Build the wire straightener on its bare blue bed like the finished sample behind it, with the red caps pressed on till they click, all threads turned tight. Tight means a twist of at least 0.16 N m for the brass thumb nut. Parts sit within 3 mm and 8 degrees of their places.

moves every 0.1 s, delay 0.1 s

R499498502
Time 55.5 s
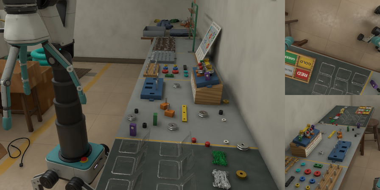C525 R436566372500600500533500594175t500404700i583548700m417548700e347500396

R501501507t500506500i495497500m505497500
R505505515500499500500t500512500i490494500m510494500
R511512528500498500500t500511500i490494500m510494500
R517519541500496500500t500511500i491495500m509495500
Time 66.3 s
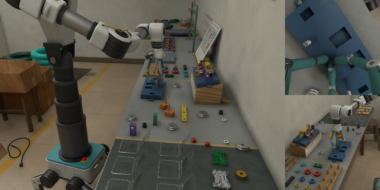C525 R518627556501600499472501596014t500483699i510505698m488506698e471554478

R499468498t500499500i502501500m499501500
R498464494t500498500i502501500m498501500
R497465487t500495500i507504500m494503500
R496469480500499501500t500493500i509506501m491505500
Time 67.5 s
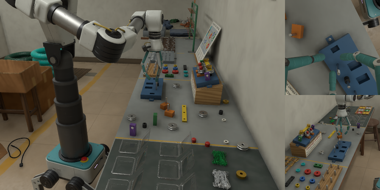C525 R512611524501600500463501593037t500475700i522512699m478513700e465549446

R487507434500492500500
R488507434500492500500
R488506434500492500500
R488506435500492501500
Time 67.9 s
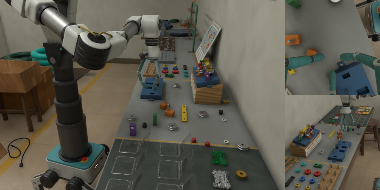C525 R508614502501600500454500589038t500474700i522512699m478513700e454548428

R487507435500492501500
R487507435499492501500
R488508436499493500500
R489509439499494500500
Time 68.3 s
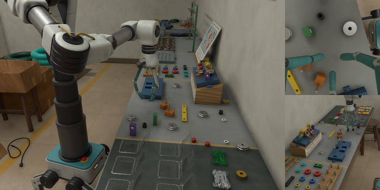C525 R503616480500600500446500584038t500474700i522512699m478513700e440545413

R490513447500495500500
R491516456500496500500
R493521467
R495524477e484501491
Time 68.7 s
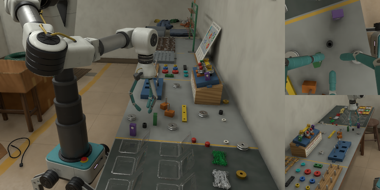C525 R499622463500600501442500582038t500474700i522512699m478513700e429544405

R497525487499499500500
R499523494
R499515499
R499507501500500500500
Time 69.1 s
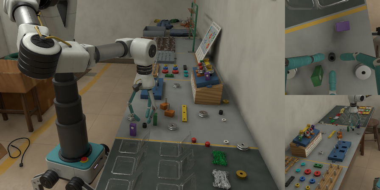C525 R499630459500600500441500581038t500474700i522512699m478513700e426546404

hold
hold
hold
R500506500t500504500i498499500m503498500
R500512498t500509500i493496500m508495500
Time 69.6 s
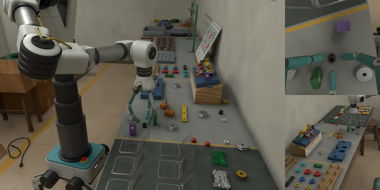C525 R499631459500600500441500581036t500475700i521512699m479512700e426546404

R500514498t500512500i490494500m510494500
R500510499t500505498i494497498m506496498
Rt500502500i499500500m502499500
Rt500501500i500500501m501500500
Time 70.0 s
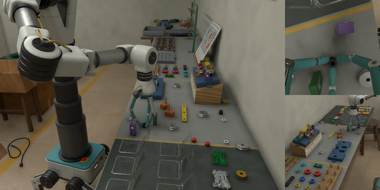C525 R499635459500600500441500581017t500485699i513508698m488507699e426547405

Rt500507499i493496499m508496498
Rt500511496i486492495m514492495
Rt500513495i483490493m517490493
Rm516491493
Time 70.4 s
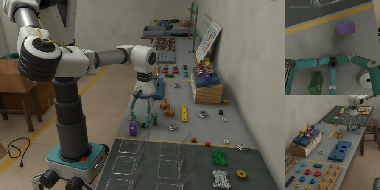C525 R499635459500600500441500581012t500488698i512507699m489506699e426547405

hold
Rm516490493
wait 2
R499490502
R500482503
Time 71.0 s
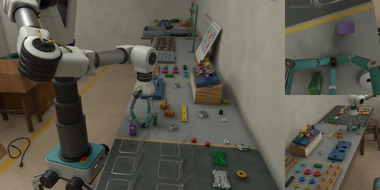C525 R499635459500600500441500581012t500488698i512507699m490506699e426547405

R501473508
R502471515
R504472525
R506474534500500501500
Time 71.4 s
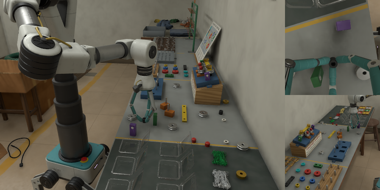C525 R499627461500600500442500581012t500488698i512507699m490506699e429545405

R509477545
R511480553
R511484560500500501500
R512485563500500501500
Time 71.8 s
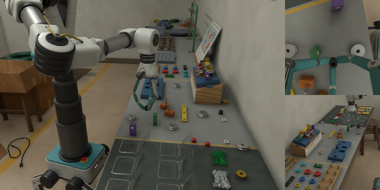C525 R503620476500600500441499581012t500488698i512507699m490506699e440546413

R512486565500500502500
R513486566
R513487566
R513486566501500501500
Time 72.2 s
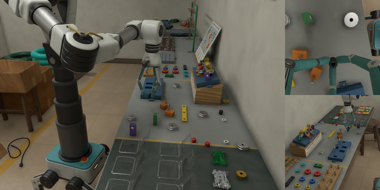C525 R508615497497600500442498581012t500488698i512507699m490506699e454547428

R512487565e533496548
R512486565
R512488566
R512489565500500500500
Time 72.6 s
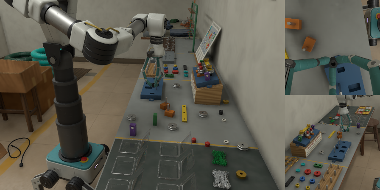C525 R513611519496600501442497581012t500488698i512507699m490506699e466546445

R511494559
R509498549
R506505534501500500500
R503509520
